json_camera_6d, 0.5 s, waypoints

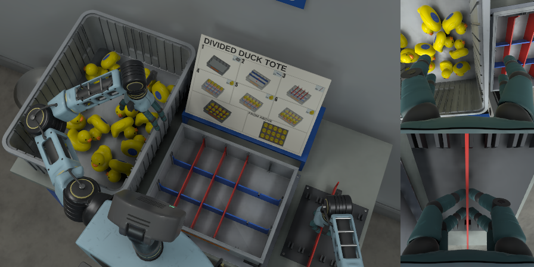R 392 297 1675, 2 41 91, 92 36 -18, 0, tips 18 -7 130, 19 7 131, -19 7 130, -19 -7 130. L -178 -64 1617, 1 42 91, 85 47 -23, 112, tips 19 66 131, 19 -66 131, -19 -66 131, -19 66 131. Base. Camera 1699, -1 -41 -91
{"right": {"position": [0.392, 0.297, 1.675], "rotation": [0.397, -0.839, 0.371, 0.918, 0.356, -0.176], "gripper": 0.000, "thumb": [0.018, -0.007, 0.130], "index": [0.019, 0.007, 0.131], "middle": [-0.019, 0.007, 0.130], "ring": [-0.019, -0.007, 0.130]}, "left": {"position": [-0.178, -0.064, 1.617], "rotation": [0.527, -0.776, 0.346, 0.850, 0.474, -0.229], "gripper": 0.112, "thumb": [0.019, 0.066, 0.131], "index": [0.019, -0.066, 0.131], "middle": [-0.019, -0.066, 0.131], "ring": [-0.019, 0.066, 0.131]}, "base": [0.000, 0.000, 0.000]}

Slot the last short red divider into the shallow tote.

{"right": {"position": [0.391, 0.271, 1.619], "rotation": [0.397, -0.839, 0.371, 0.918, 0.356, -0.176], "gripper": 0.000, "thumb": [0.018, 0.018, 0.113], "index": [0.019, -0.031, 0.101], "middle": [-0.019, -0.029, 0.102], "ring": [-0.019, 0.027, 0.103]}, "left": {"position": [-0.178, -0.064, 1.617], "rotation": [0.527, -0.776, 0.346, 0.850, 0.474, -0.230], "gripper": 0.112, "thumb": [0.019, 0.066, 0.131], "index": [0.019, -0.066, 0.131], "middle": [-0.019, -0.066, 0.131], "ring": [-0.019, 0.066, 0.131]}, "base": [0.000, 0.000, 0.000]}
